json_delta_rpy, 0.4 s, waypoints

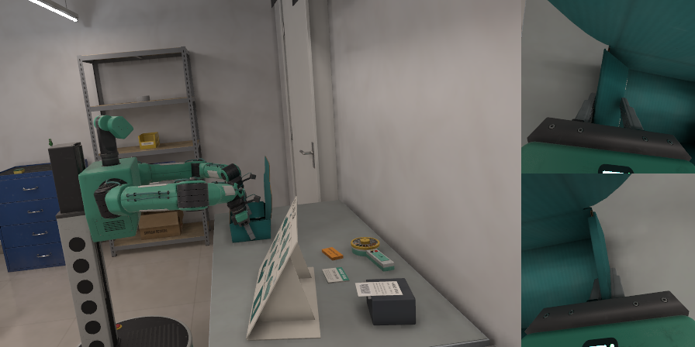R 599 -201 22, 33 -5 -94, -14 -99 1, 9. L 633 51 55, 32 -7 -94, -13 -99 3, 46. Base. Camera 347 -1884 647, 18 96 -21, 98 -20 -9

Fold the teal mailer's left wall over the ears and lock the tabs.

{"right": {"position": {"x": 2.1, "y": -3.2, "z": -24.0}, "rotation": {"roll": -0.9, "pitch": -2.5, "yaw": -0.1}, "grip": 0.07}, "left": {"position": {"x": 2.9, "y": 12.2, "z": -21.8}, "rotation": {"roll": 9.5, "pitch": -3.6, "yaw": -0.6}, "grip": 0.37}}
